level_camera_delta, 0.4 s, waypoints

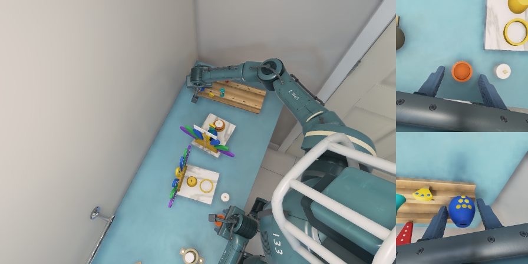R -35 1115 680, 0 94 35, -100 0 0, 55. L 45 1111 83, -31 94 15, 46 1 89, 64. Base. Camera 1163, -4 93 37, 100 4 0

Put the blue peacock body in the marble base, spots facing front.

R500500500500500500462
